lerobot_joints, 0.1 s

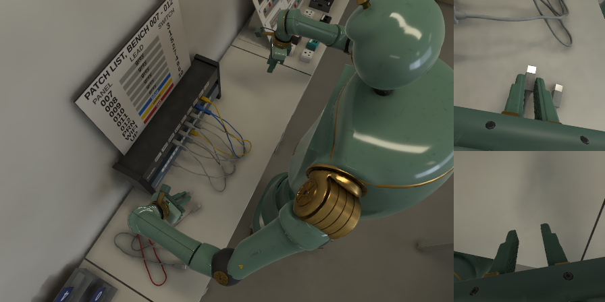R joints 17 47 -12 129 105 -137 66, 376 -298 156, 16 8 -98, 42 -91 0, 33. L joints 29 39 -21 70 126 -117 -63, 428 297 44, -18 -68 -71, -96 26 -1, 14. Torso joints 373. Base. Camera 165 437 998, 21 -35 -91, -88 -47 -2
{"right_j1.pos": 16.7, "right_j2.pos": 46.6, "right_j3.pos": -12.2, "right_j4.pos": 128.9, "right_j5.pos": 105.3, "right_j6.pos": -137.0, "right_j7.pos": 65.8, "right_grip.pos": 30, "left_j1.pos": 29.1, "left_j2.pos": 39.1, "left_j3.pos": -20.7, "left_j4.pos": 70.2, "left_j5.pos": 125.9, "left_j6.pos": -117.1, "left_j7.pos": -63.4, "left_grip.pos": 13, "t1.pos": 373.5, "forward.pos": 0.0, "left.pos": 0.0, "turn_left.pos": 0.0}

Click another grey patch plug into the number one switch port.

{"right_j1.pos": 16.7, "right_j2.pos": 46.6, "right_j3.pos": -12.2, "right_j4.pos": 128.9, "right_j5.pos": 105.2, "right_j6.pos": -137.0, "right_j7.pos": 65.8, "right_grip.pos": 30, "left_j1.pos": 24.0, "left_j2.pos": 41.0, "left_j3.pos": -16.9, "left_j4.pos": 77.2, "left_j5.pos": 123.3, "left_j6.pos": -108.8, "left_j7.pos": -58.0, "left_grip.pos": 0, "t1.pos": 373.4, "forward.pos": -0.1, "left.pos": 0.0, "turn_left.pos": 0.0}
